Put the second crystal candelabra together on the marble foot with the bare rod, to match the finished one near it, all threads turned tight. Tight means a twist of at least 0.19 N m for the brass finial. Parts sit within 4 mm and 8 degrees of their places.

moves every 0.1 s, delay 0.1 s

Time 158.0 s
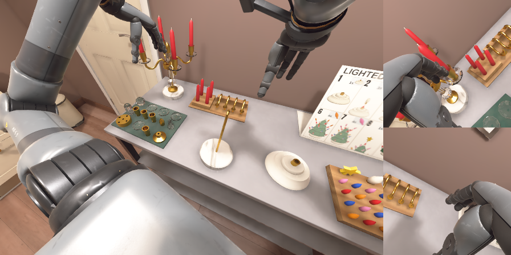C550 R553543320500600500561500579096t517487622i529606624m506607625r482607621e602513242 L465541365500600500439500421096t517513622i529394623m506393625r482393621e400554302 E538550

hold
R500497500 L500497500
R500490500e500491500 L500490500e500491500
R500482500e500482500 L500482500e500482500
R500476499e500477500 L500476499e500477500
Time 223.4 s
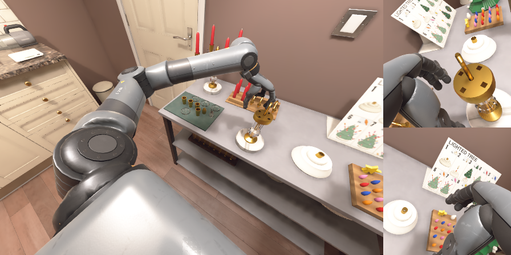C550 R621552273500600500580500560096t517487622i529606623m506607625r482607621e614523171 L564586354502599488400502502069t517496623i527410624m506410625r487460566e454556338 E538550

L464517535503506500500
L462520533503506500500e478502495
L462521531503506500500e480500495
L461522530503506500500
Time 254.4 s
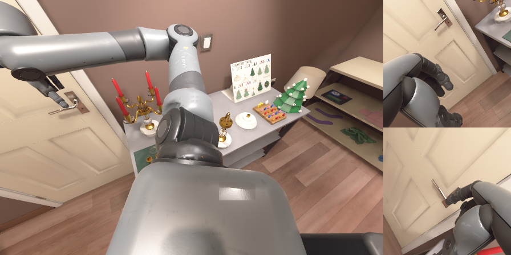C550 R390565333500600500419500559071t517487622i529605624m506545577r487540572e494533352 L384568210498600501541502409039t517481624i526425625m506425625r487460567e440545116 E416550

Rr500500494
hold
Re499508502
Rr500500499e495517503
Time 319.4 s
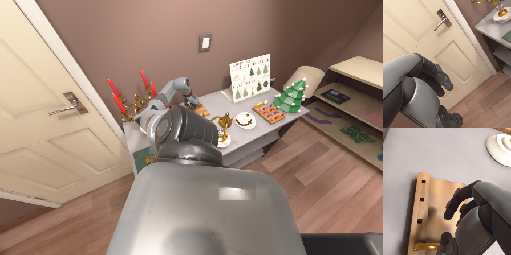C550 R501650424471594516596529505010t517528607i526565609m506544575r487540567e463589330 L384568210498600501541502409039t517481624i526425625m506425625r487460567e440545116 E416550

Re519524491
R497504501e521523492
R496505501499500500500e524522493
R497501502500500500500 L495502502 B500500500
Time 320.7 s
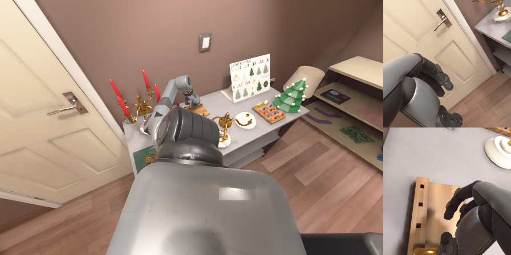C550 R502648424471594516596528505010t517528607i526565609m506544575r487540567e468595328 L384568210498600501541502409039t517481624i526425625m506425625r487460567e441545116 E416550

R501498500
hold
L499501501
R500500500
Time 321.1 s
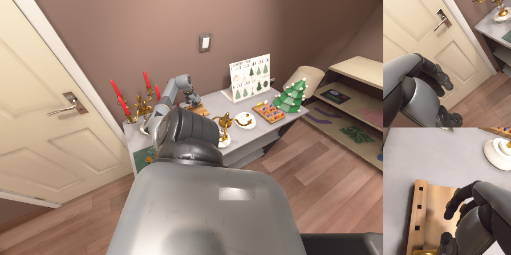C550 R502647424471594516596529505010t517528607i526565609m506544575r487540567e468595328 L383568210498600501541502409039t517481624i526425625m506425625r487460567e440545116 E416550

R503499500
R506498501
R509498501
R510497500
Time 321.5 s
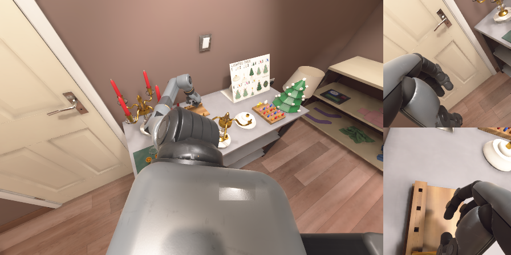C550 R504646425471594516596528505010t517528607i526565609m506544575r487540567e469595329 L384568210498600501541502409039t517481624i526425625m506425625r487460567e441545116 E416550

R509496500
R509497500
R509497500
R509497501
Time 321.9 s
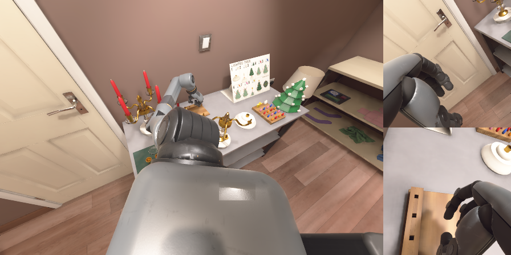C550 R508645425471594516596528505010t517528607i526565609m506544575r487540567e470595330 L384568210498600501541502409039t517481624i526425625m506425625r487460567e440545116 E416550

R511496501
R514494501
R516491501
R518488501
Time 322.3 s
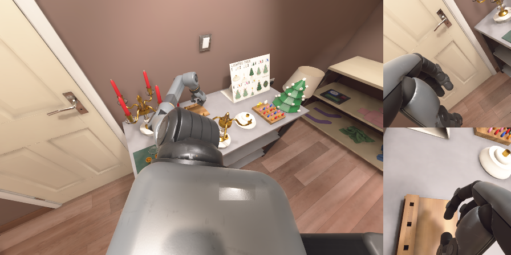C550 R514643425471594516596528505010t517528607i526565609m506544575r487540567e473595332 L384568210498600501541502409039t517481624i526425625m506425625r487460567e440545116 E416550

R519488500
R518488500
R517489501
R513491501 L500500499
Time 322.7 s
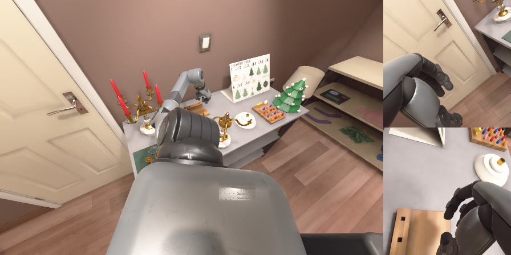C550 R521637425471594516596528505010t517528607i526565609m506544575r487540567e476593334 L384568210498600501541502409039t517481624i526425625m506425625r487460567e440545116 E416550

R507495500
hold
R500500500
hold
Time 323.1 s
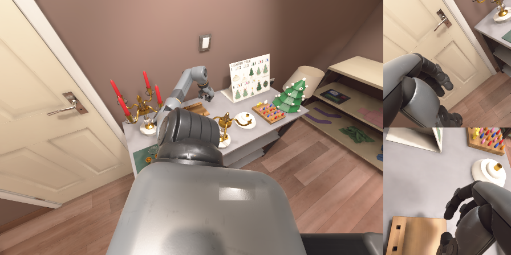C550 R524636425471594516596528505010t517528607i526565609m506544575r487540567e477593335 L384568210498600501541502409039t517481624i526425625m506425625r487460567e441545116 E416550

hold
R502497501501501500500
R505490502502502500500e508504500
R507482503503503501500e517510499
R504476504504503502500e525514497
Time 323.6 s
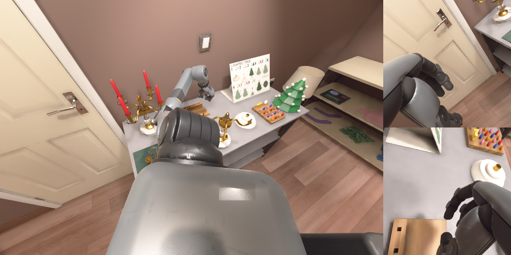C550 R525633426472594518596528503010t517528607i526565609m506544575r487540567e480595335 L384568210498600501541502409039t517481624i526425625m506425625r487460567e441545116 E416550

R498474503503502503500e531516496
R490478500501500503500e536516495
R483486495498497502500e536514493
R480494491495495502500e533511493
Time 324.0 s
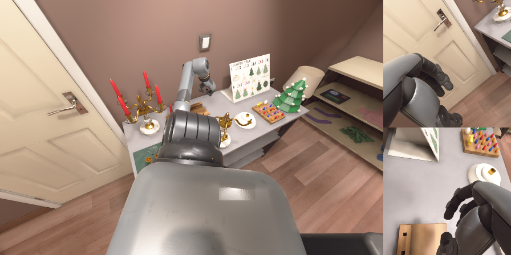C550 R523623427469593522595531502010t517528607i526565609m506544575r487540567e494602332 L384568210498600501541502409039t517481624i526425625m506425625r487460567e440545116 E416550

R481500488494495501500e528508494
R487503490495496501500e520505495
R494502494497498501500e510501498
hold
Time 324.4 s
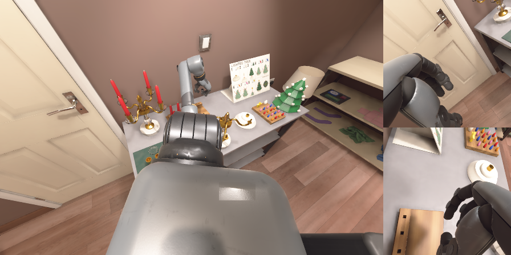C550 R516623422468594513595531506010t517528607i526565609m506544575r487540567e503604330 L384568210498600501541502409039t517481624i526425625m506425625r487460567e441545116 E416550

hold
L500500500
hold
R500499501
R499497504502500500500e506499501
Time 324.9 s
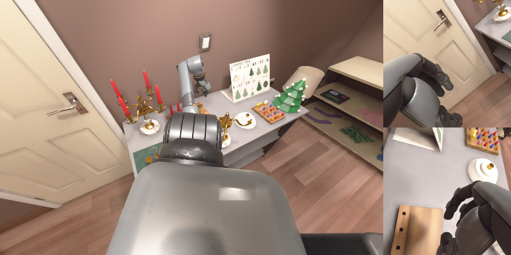C550 R516623422467594513595532506010t517528607i526565609m506544575r487540567e503604330 L384568210498600501541502409039t517481624i526425625m506425625r487460567e441545116 E416550

R498493509504499500500e515498502
R496489514506498501500e525495504
R492488516507498502500e532492504
R487491513506498502500e538488503
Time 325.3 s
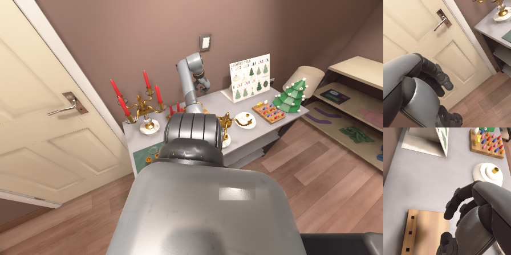C550 R513619428466592519594532511010t517528607i526565609m506544575r487540567e513602332 L384568210498600501541502409039t517481624i526425625m506425625r487460567e441545116 E416550

R483498508504497502500e541484503
R482508501500497502500e542481502
R485517493497498503500e540480501
R490523486494500502500e536479500
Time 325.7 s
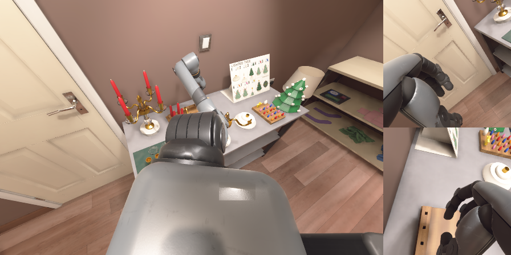C550 R506622429464591519593534514010t517528607i526565609m506544575r487540567e530594333 L384568210498600501541502409039t517481624i526425625m506425625r487460567e441545116 E416550

R495526482492501501500e529479500
R499524481492502500500e522482500
R501517485493502500500e514488500
R501509492e507494500
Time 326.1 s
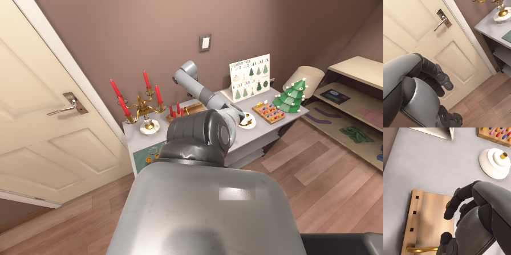C550 R505632421464593510593535508010t517528607i526565609m506544575r487540567e540587333 L384568210498600501541502409039t517481624i526425625m506425625r487460567e440545116 E416550

Re503497500
hold
hold
R496506498
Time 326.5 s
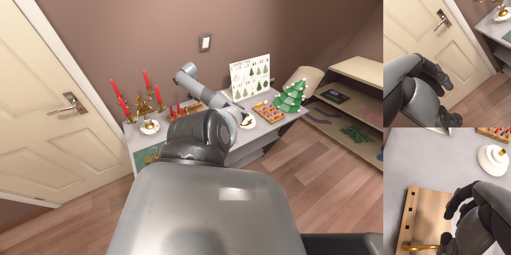C550 R505633420464593509593535508010t517528607i526565609m506544575r487540567e541586333 L384568210498600501541502409039t517481624i526425625m506425625r487460567e440545116 E416550

R492514496
R488521494
R485524494
R486521496
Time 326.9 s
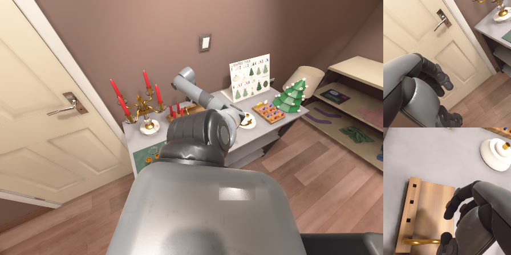C550 R500641418464593509593535508010t517528607i526565609m506544575r487540567e538589332 L384568210498600501541502409039t517481624i526425625m506425625r487460567e440545116 E416550

R492515499
R496508500
R499503500
hold
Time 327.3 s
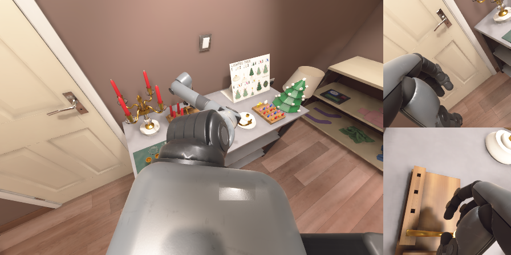C550 R498646418464593509593535508010t517528607i526565609m506544575r487540567e536591332 L384568210498600501541502409039t517481624i526425625m506425625r487460567e441545116 E416550

hold
R497506503
R494512507
R492516509
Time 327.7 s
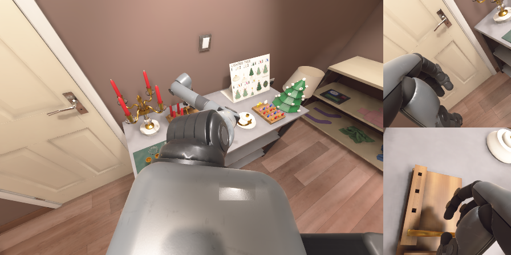C550 R496648419464593509593535508010t517528607i526565609m506544575r487540567e534591333 L384568210498600501541502409039t517481624i526425625m506425625r487460567e440545116 E416550

R492518509500499500500
R492518507
R493516504
R495513502
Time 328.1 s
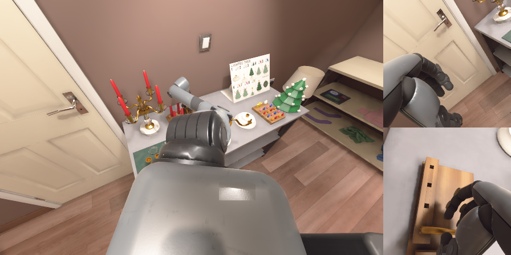C550 R493656422464593508593535508010t517528607i526565609m506544575r487540567e528593335 L384568210498600501541502409039t517481624i526425625m506425625r487460567e441545116 E416550

R496510501
R497506500e498499502
hold
hold
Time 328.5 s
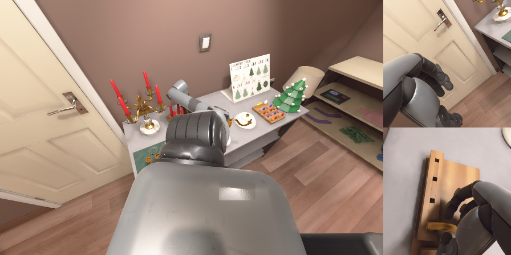C550 R492659423464593508593535509010t517528607i526565609m506544575r487540567e526593336 L384568210498600501541502409039t517481624i526425625m506425625r487460567e441545116 E416550

hold
Rt500505500i499495500
hold
Ri499495500
Ri499495500
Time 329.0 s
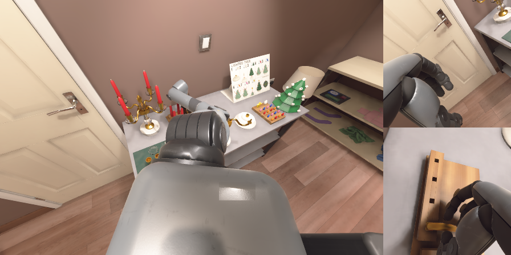C550 R492659423464593508593535509004t517532607i525560609m506544575r487540567e526593336 L384568210498600501541502409039t517481624i526425625m506425625r487460567e441545116 E416550

Rt500496500i499495500
Ri499495500
Ri500495500
Rt501500500i500499499
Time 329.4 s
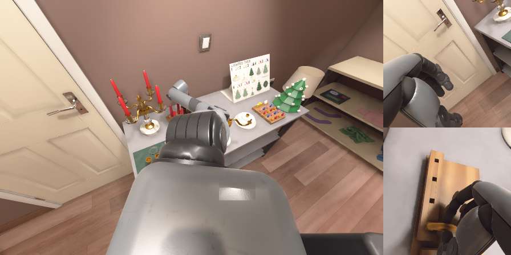C550 R492659423464593508593535508004t517529607i525555609m506544575r487540567e526593336 L384568210498600501541502409039t517481624i526425625m506425625r487460567e440545116 E416550

Rt501508497i499493495m500500499r500500499 L500500500
Rt502516493i499487490m500500497r500500497
R499500500t502516493
Rt502511496i499490494m500500497r500500497
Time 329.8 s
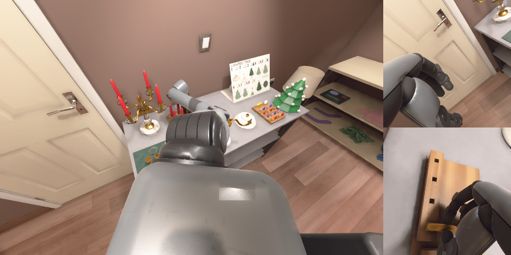C550 R492659423464593508593535508000t517532606i524552607m506544573r487541565e526593336 L384568210498600501541502409039t517481624i526425625m506425625r487460567e440545116 E416550

Ri499490495m500500497r500500497
Rt503511496m500500497
Ri499489493m500500497r500500497
Rt503512495m500500497r500500497
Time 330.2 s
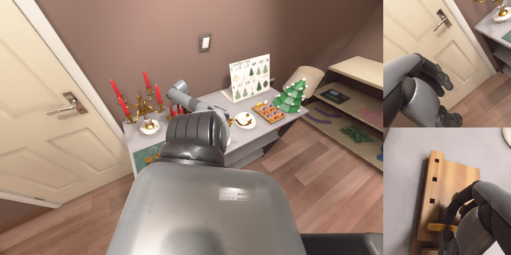C550 R492659423464593509593535508000t516533607i524552608m506544569r487541561e526593336 L384568210498600501541502409039t517481624i526425625m506425625r487460567e440545116 E416550

Ri499488492m500500497
R500498500t503513494m500500497r500501497
R500495500m500500497
R500490500t503514494i499487492
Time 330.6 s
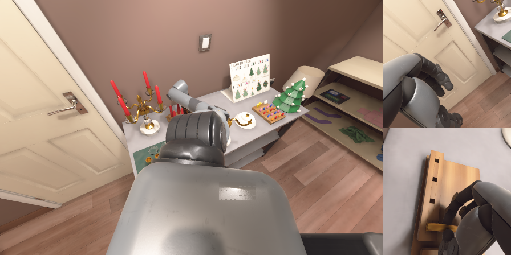C550 R492659423464593508593535508000t516533607i524552608m506544566r487541558e526593336 L384568210498600501541502409039t517481624i526425625m506425625r487460567e440545116 E416550

R500486500t504515493i499486490m500501498r500501499
R500483500500499500500t504517493i499484490
R501480500499497500500t505518491i499483488r500501499
R503480499499492500500t505520490i498482487
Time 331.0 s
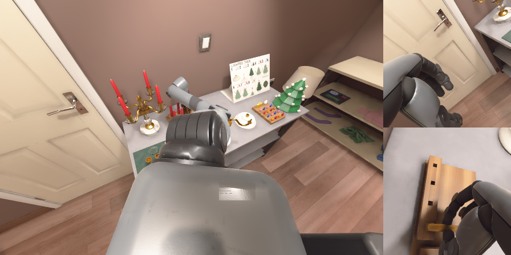C550 R492652423464593508593535509000t515533607i524552609m506545563r486542557e529591336 L384568210498600501541502409039t517481624i526425625m506425625r487460567e440545116 E416550

R506484497500486500500t506520489i499481485
R510486494500483500500
R513487491500482500500
R515487490500482500500
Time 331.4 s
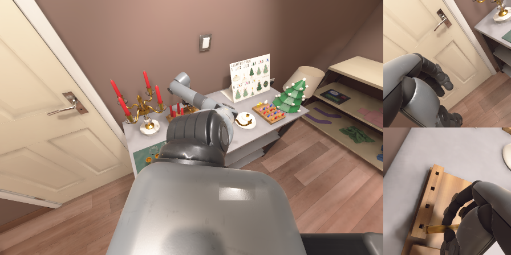C550 R495645421463593500589535529000t514534607i524551608m506545563r486543556e537588333 L384568210498600501541502409039t517481624i526425625m506425625r487460567e440545116 E416550

R516489489499482500500e526489490
R516489488499482499500
R517489488500482499500
R518489487500482500500
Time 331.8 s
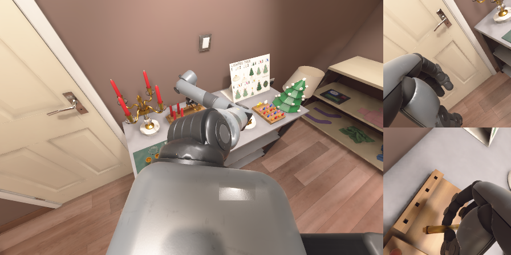C550 R502641415466593489578535552000t514534607i524551608m506545563r486543556e548584328 L384568210498600501541502409039t517481624i526425625m506425625r487460567e440545116 E416550

R518489486500482500500
R518488486500482500500
R519488486499482499500e517498482
R518489486499482499500e512505480
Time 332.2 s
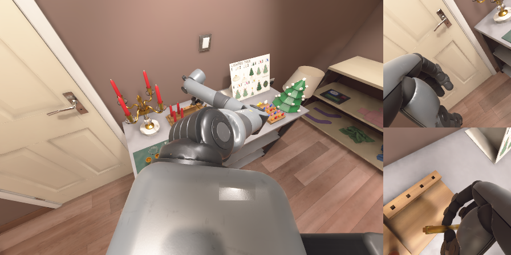C550 R510636409471593480561534571000t514534607i524551608m506545563r486543556e557581321 L384568210498600501541502409039t517481624i526425625m506425625r487460567e440545116 E416550

R518489486500482499500e510507479
R519489485500482499500e510507479
R519489484500482499500t509520489e508507480
R519488485500481500500e507506481
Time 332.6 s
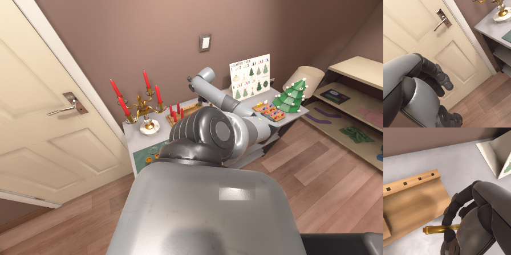C550 R518631402479594473540534585000t514534607i524551608m506545563r486543556e562584312 L384568210498600501541502409039t517481624i526425625m506425625r487460567e440545116 E416550

R519488485500481500500e505506482
R518488485500482499500e504506483
R517488485500482499500e503506485
R518487485500482499500e502506486
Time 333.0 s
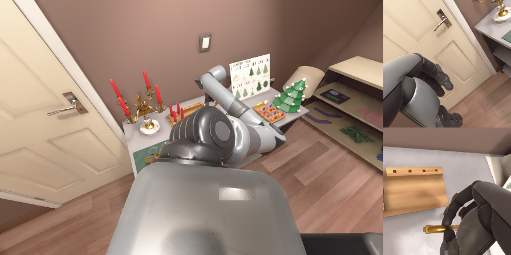C550 R526626396488594468516533593000t515534607i524551609m506545563r486543556e564587304 L384568210498600501541502409039t517481624i526425625m506425625r487460567e440545116 E416550

R518487485500482499500e501506487
R517487486500481499500e499506489
R517488486500481499500e499506490
R517488486500482499500e501503490
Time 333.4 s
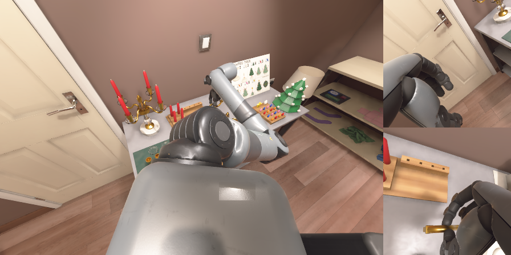C550 R534620389498594467489533594000t515534607i524551609m506545563r486543556e564590298 L384568210498600501541502409039t517481624i526425625m506425625r487460567e440545116 E416550

R516488486500482499500e503500491
R516487486500482499500e501501493
R515488487500482500500e501501494
R514490488500482500500e504497494
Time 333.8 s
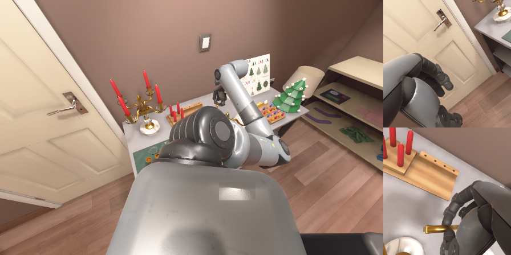C550 R542615383508594468465533588000t515534607i524551609m506545563r486543556e564590295 L384568210498600501541502409039t517481624i526425625m506425625r487460567e440545116 E416550

R514491488500482499500
R512493489501482499500
R511495490501482500500
R509499492500482500500
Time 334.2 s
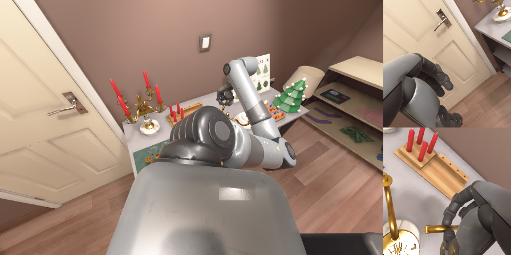C550 R548612378517595473442532575000t515534607i524551609m506545563r486543556e567587292 L384568210498600501541502409039t517481624i526425625m506425625r487460567e440545116 E416550

R505504495500483500500
R502505497500488500500
R501502499500495500500
hold
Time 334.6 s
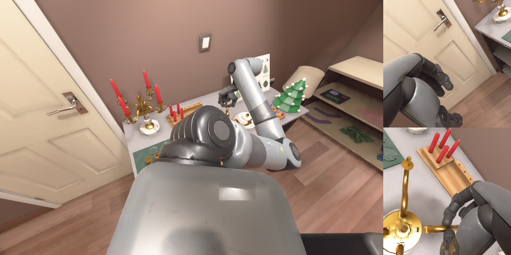C550 R550613376523595477428532561000t515534607i524551609m506545563r486543556e568586291 L384568210498600501541502409039t517481624i526425625m506425625r487460567e440545116 E416550

hold
hold
R500500500
Rt510520489
R499501498501500499500
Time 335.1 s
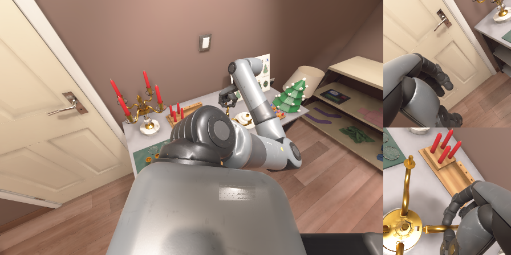C550 R550613376523595477428532561000t515534607i524551609m506545563r486543556e568586291 L384568210498600501541502409039t517481624i526425625m506425625r487460567e440545116 E416550

R499502495502501499500
R498502494502502499500
R498502494
R498502496501501500500
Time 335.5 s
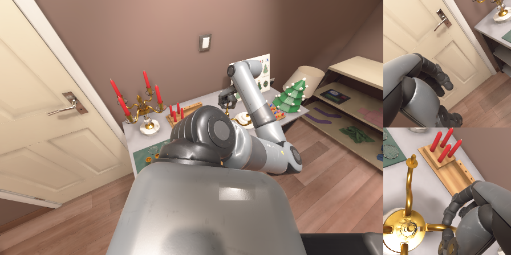C550 R549614375524595479429532563000t517534607i524552609m506545563r486543556e568588288 L384568210498600501541502409039t517481624i526425625m506425625r487460567e440545116 E416550

R499504497501501500500
R500504498
R500503499
R500499500
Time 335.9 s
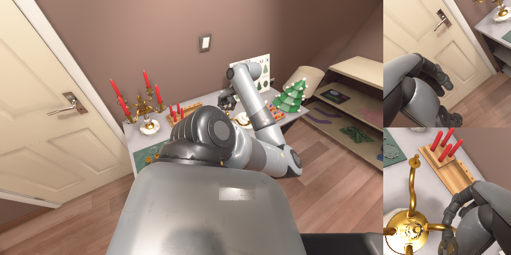C550 R549615374523595479430531564000t517534607i524552609m506545563r486543556e567588286 L384568210498600501541502409039t517481624i526425625m506425625r487460567e440545116 E416550

hold
hold
R500500500
hold
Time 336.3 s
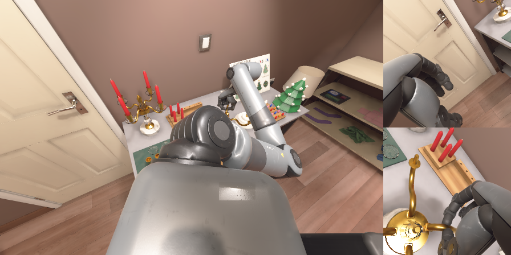C550 R549615374523595479430531564000t517534607i524552609m506545563r486543556e567588286 L384568210498600501541502409039t517481624i526425625m506425625r487460567e440545116 E416550

hold
R500498502
R501495504
R502494506
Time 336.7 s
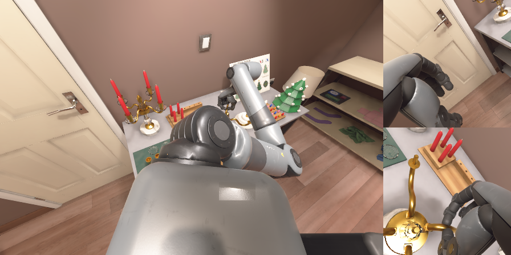C550 R549614374523595479430531564000t517534607i524552609m506545563r486543556e567588287 L384568210498600501541502409039t517481624i526425625m506425625r487460567e440545116 E416550

R501496507
R501498504
R500499501501500500500
hold
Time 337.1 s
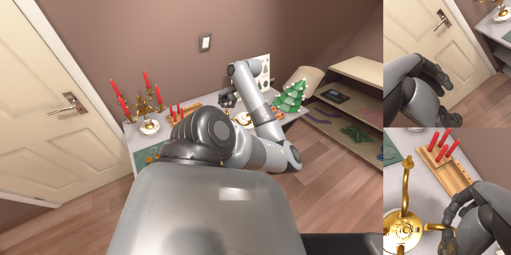C550 R550613376523595479430531564000t517534607i524552609m506545563r486543556e568587289 L384568210498600501541502409039t517481624i526425625m506425625r487460567e440545116 E416550

hold
R500500499500499500500
R499500497499496501500
R499501495498493501500
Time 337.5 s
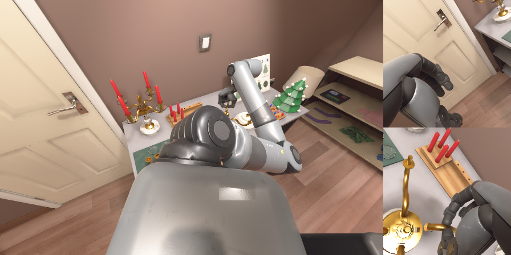C550 R550613376523595480428531562000t517534607i524552609m506545563r486543556e568587289 L384568210498600501541502409039t517481624i526425625m506425625r487460567e440545116 E416550

R499501494498493502500
R499502495498493502500
R499503496498494501500
R498503497499496501500i499480484
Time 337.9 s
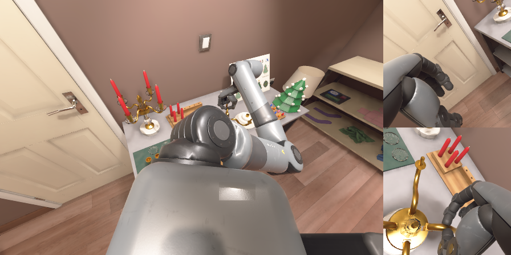C550 R549614374523595479421531553000t517534607i524552609m506545563r486543556e568587289 L384568210498600501541502409039t517481624i526425625m506425625r487460567e440545116 E416550

R499503498
R500503500
R500503500
R500502500
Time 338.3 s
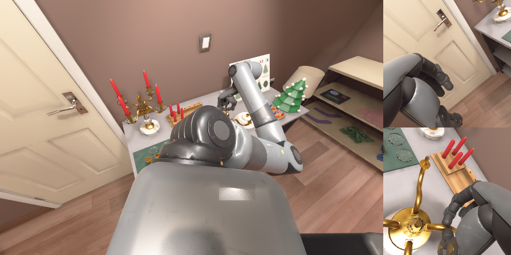C550 R549615373523595479420531552000t517534607i524552609m506545563r486543556e568587289 L384568210498600501541502409039t517481624i526425625m506425625r487460567e440545116 E416550

R500503500
R500504500
R500505500
R500505500
